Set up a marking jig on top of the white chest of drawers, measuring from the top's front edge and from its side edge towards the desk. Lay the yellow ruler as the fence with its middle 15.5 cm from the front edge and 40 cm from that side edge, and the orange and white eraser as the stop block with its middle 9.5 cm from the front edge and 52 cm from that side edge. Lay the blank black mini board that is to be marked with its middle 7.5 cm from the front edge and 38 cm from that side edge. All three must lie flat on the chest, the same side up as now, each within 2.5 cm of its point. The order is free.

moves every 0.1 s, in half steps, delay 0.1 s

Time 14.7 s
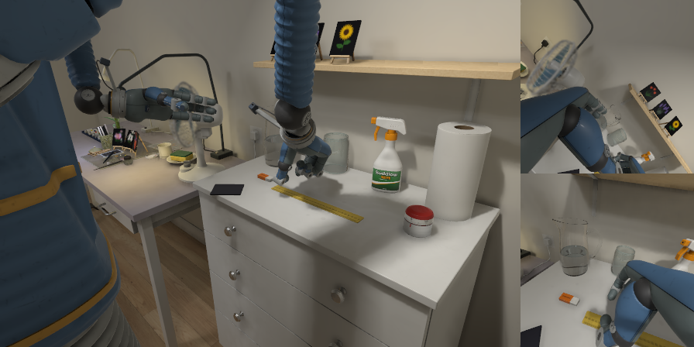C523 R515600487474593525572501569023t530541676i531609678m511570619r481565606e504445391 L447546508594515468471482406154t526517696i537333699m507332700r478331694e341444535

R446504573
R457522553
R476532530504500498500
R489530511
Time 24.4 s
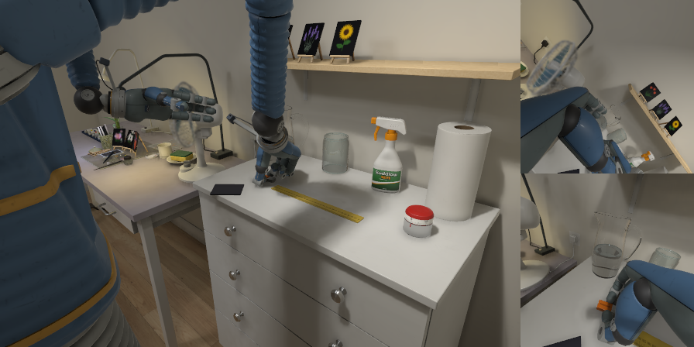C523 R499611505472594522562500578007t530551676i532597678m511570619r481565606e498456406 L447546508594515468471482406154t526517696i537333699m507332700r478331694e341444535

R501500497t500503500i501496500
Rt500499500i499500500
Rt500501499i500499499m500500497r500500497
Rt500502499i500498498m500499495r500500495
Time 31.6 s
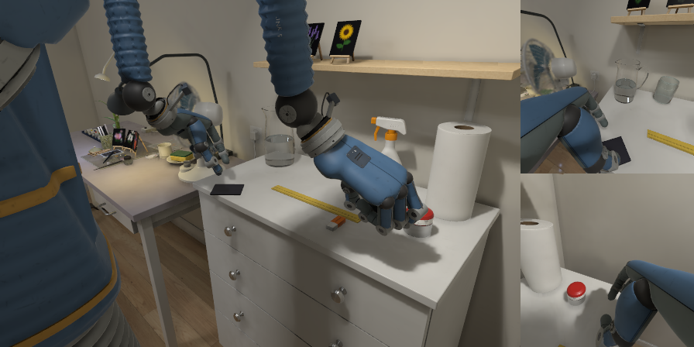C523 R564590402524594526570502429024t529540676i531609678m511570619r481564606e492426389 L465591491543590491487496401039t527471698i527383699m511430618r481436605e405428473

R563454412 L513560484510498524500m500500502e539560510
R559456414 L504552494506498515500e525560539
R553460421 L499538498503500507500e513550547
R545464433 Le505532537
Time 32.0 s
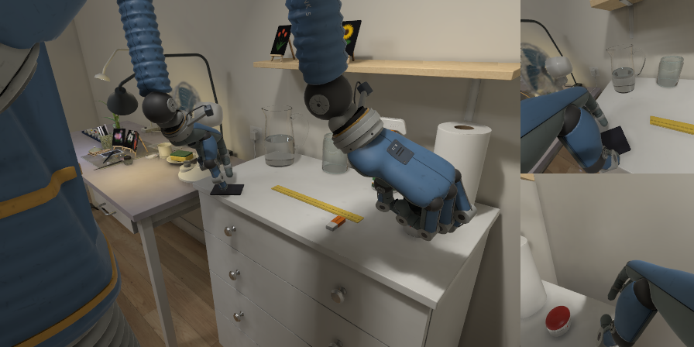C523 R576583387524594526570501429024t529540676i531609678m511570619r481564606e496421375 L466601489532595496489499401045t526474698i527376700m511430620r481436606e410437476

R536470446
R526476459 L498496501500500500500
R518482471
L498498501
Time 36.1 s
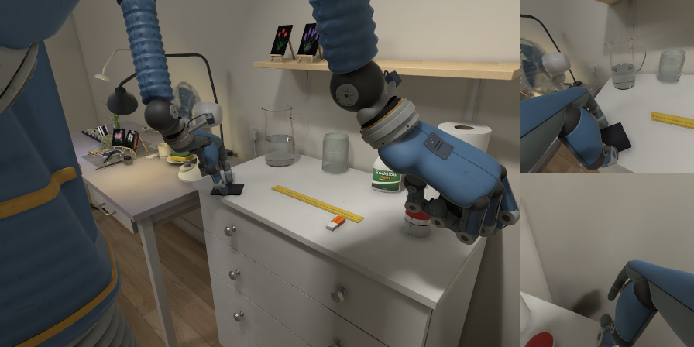C523 R582579378525593525570500428024t529540676i531609678m511570619r481564606e497419369 L466605489532595495489499401031t526463698i527382700m511430620r481436606e409443485

L497500499t500495500i500505500
Lt500494500i500505500
Li500505500
Lt500495500i501505500
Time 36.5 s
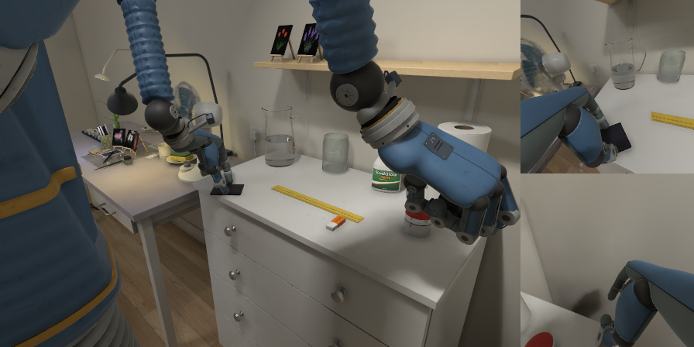C523 R582579378525593525570500428024t529540676i531609678m511570619r481564606e497419369 L466605489532595495488499401025t527459698i527387700m511430620r481436606e409443485

Lt500500499i501505500
Lt500497499i500503499
L498500501t500493499i500505499m500500496r500499497
L497498499t500491499i500506499m500501495r500500495
Lm500501495
Lt500492498m500500495r500500495
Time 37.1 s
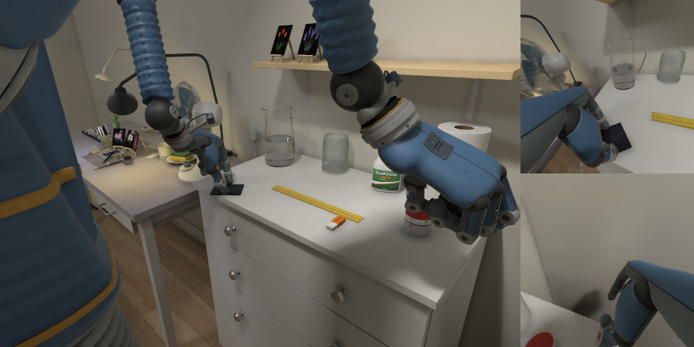C523 R582579378525593525570500428024t529540676i531609678m511570619r481564606e497419369 L466605489532595495489499401024t527459699i527388700m511430616r481435603e409443485

Lm500500495r500500495
hold
Lm500500495r500499496
Lm500500495r500499496
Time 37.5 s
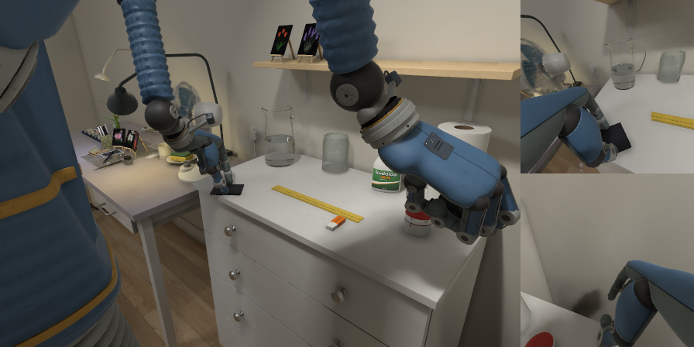C523 R582579378525593525570500428024t529540676i531609678m511570619r481564606e497419369 L466605489532595495489499401024t527459698i527388700m511430610r481435597e409443485

L499500498500502500500
L508500492500506500500m500500495r500499496
L519500483500510500500
L539500468499516498500m500499497r500498497
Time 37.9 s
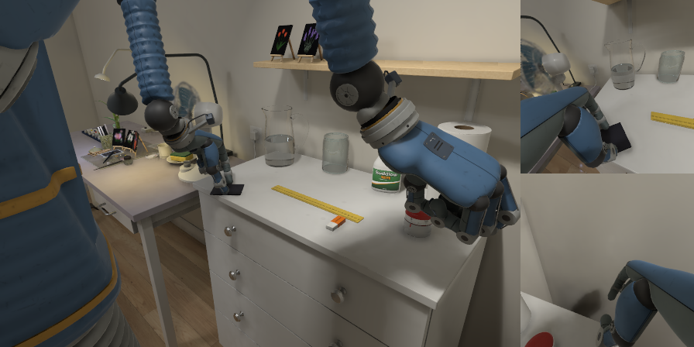C523 R582578378525593525570500428024t529540676i531609678m511570619r481564606e497419369 L467605489532595495487499401024t526459698i527388700m511430604r481434592e410443484

L557500454497524499500m500498498r500498498
L573500441498532501500
L584500432500536500500
L590500425499540498500
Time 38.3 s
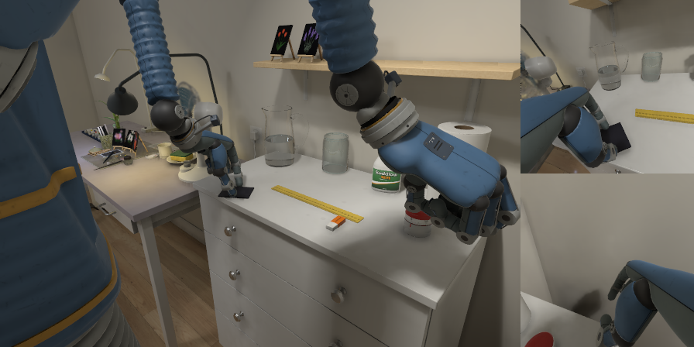C523 R582579378525593525570500428024t529540676i531609678m511570619r481564606e497419369 L477605481530595490472499404025t526458698i527388700m511428601r481432590e412444480

L592498424497540499500
L592498426497540499500
R496496502 L592498426497540499500
L585498429498538496500
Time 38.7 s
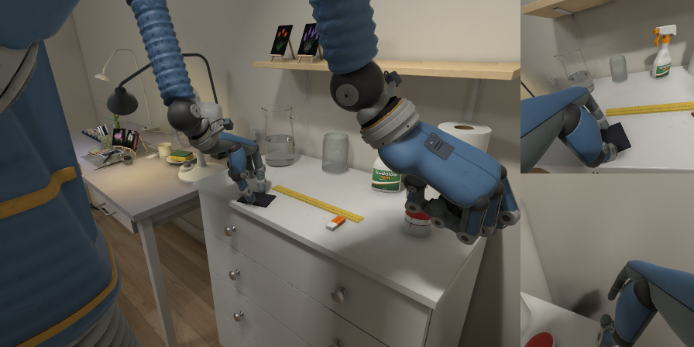C523 R582579378525593525570500428024t529540676i531609678m511570619r481564606e497419369 L494605468526595483450499414025t526458698i527388700m511428601r481431590e416445474

L578498434498534496500
L564498447498528496500
L553498456498524496500
L538496466498518496500
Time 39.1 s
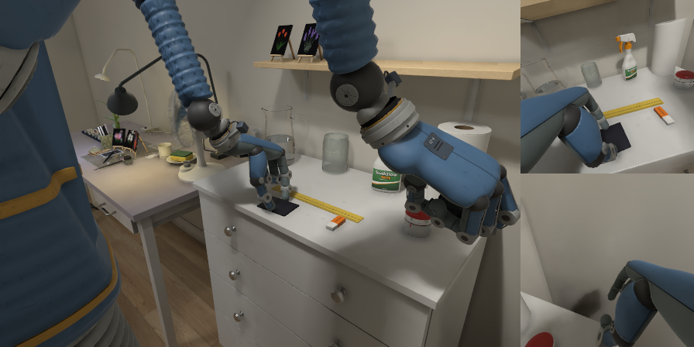C523 R582579378525593525570500428024t529540676i531609678m511570619r481564606e497419369 L508604456522595478433499426025t526459698i527388700m511428601r481431590e419448469

L527496476497512497500
hold
hold
L497498499
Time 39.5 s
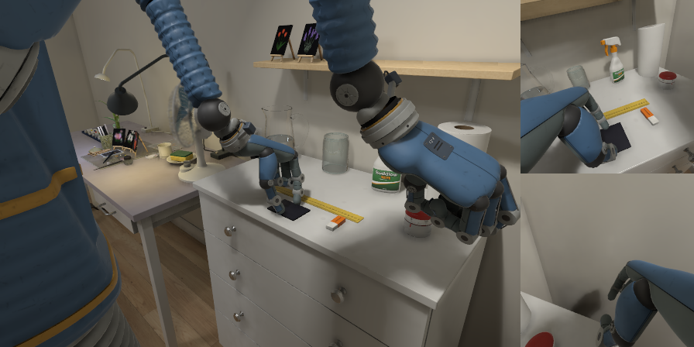C523 R582579378525593525570500428024t529540676i531609678m511570619r481564606e497419369 L513604452521595476428498430025t526459698i527388700m511428601r481431590e420449469

hold
hold
L498496501t501494499i501506499m500500501r500500501e503510503
Lt500500499i500501499m500501508r500502507e501512513
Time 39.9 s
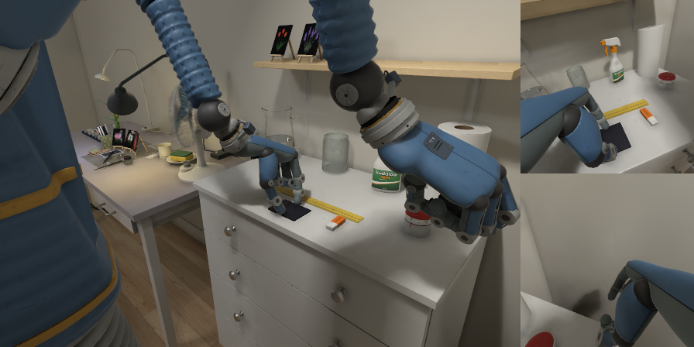C523 R582579378525593525570500428024t529540676i531609678m511570619r481564606e497419369 L513604452522595476428499430025t526459698i527388700m511428601r481431590e419450470

L498494501t500507500i500496500m500502514r500503512e500514520
Lt500509500i499495500m499499512r500501511e499516522
L496494500t500509500i499494500m499499507r500501509e500518522
L496492500t500505500i499498500m500500504r500501506e499514522
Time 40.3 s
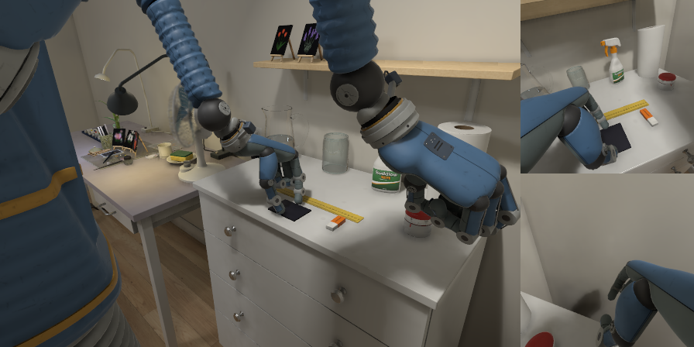C523 R582579378525593525570500428024t529540676i531609678m511570619r481564606e497419369 L514604452521595476428498430033t526465698i527383700m511429614r481434602e418451474

L496478502m500500503e492506527
L494462501m500500503e483496536
L478442505m500500503e470480543
L462428512500502500500e460458539
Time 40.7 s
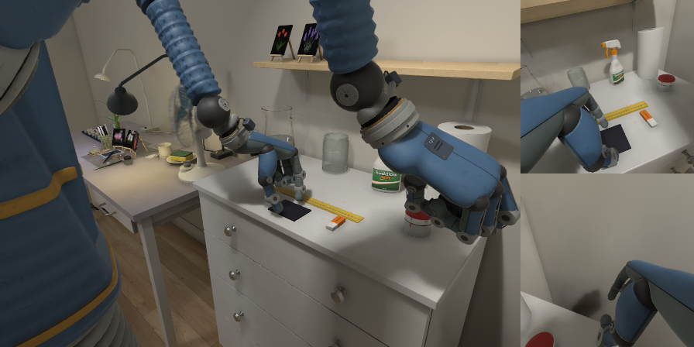C523 R582579378525593525570500428024t529540676i531609678m511570619r481564606e497419369 L513600453522595476428499430037t526468698i526382700m511429618r481435607e415449480

L439424520
L425424523
L421430523
L425434523
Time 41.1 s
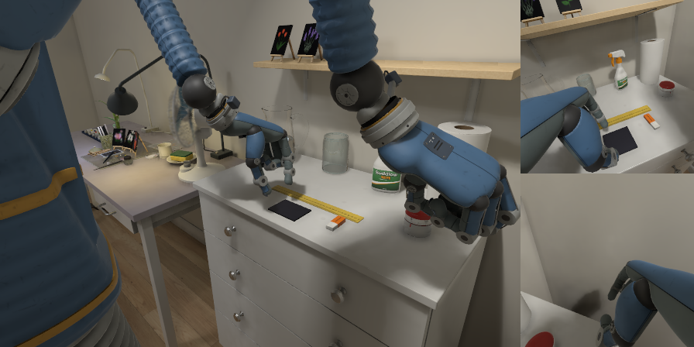C523 R582579378525593525570500428024t529540676i531609678m511570619r481564606e496419369 L503586456523595477428500431037t526469698i526382700m511430620r481435607e404437487

L434446519
L444454517e462448497
L457466512e473458488
L467474510
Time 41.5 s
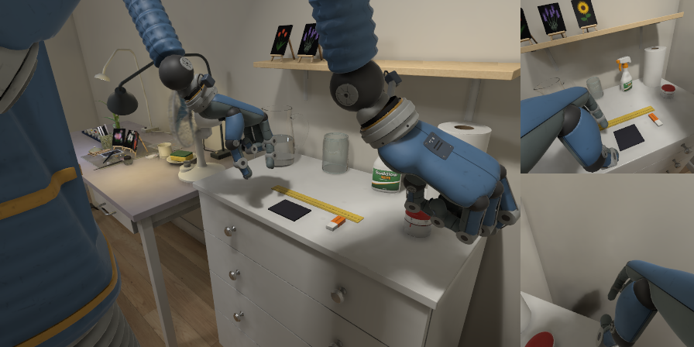C523 R582579378525593525570500428024t529540676i531609678m511570619r481564606e497419369 L492577459523594476428500431037t526469698i526382700m511430620r481435607e395427489

hold
L490492502
hold
hold
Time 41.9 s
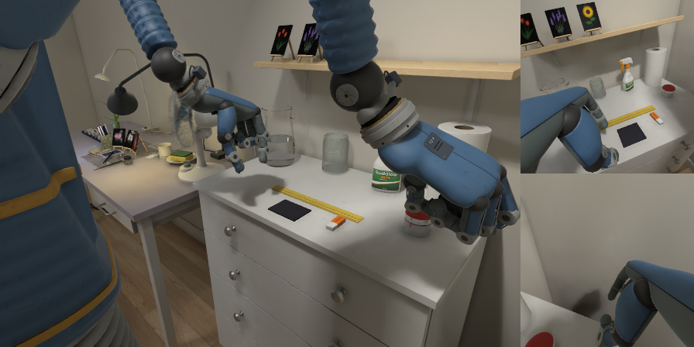C523 R582579378525593525570500428024t529540676i531609678m511570619r481564606e497419369 L489574460522595476428499431037t526469698i526382700m511430620r481435607e393424489

hold
hold
hold
hold
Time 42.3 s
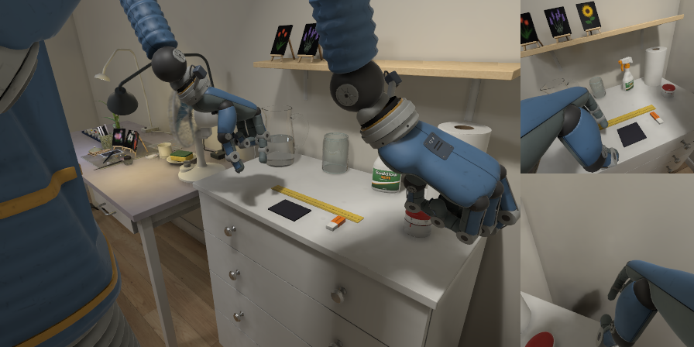C523 R582579378525593525570500428024t529540676i531609678m511570619r481564606e497419369 L489574460521595476428499431037t526469698i526382700m511430620r481435607e393424488

hold
hold
hold
hold
